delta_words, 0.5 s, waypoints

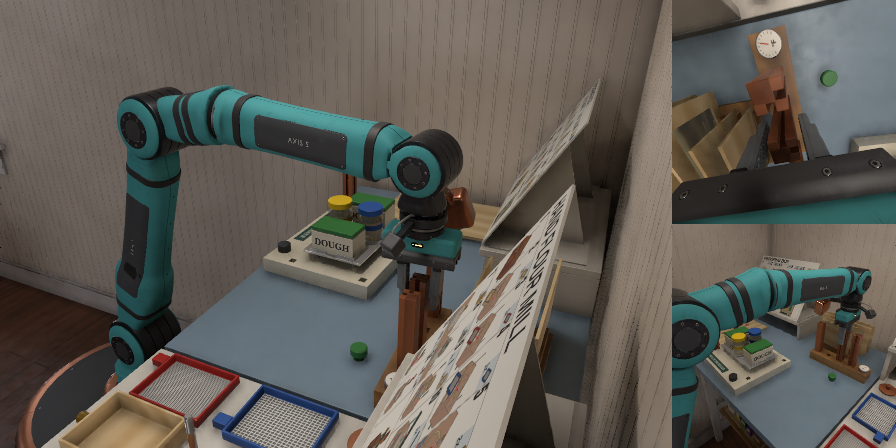R 120 482 722, 0 100 0, -91 0 41, 38. Base. Camera 616, -1 44 90, 100 2 0

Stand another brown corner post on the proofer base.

R down 1 tipaway 0 close 38
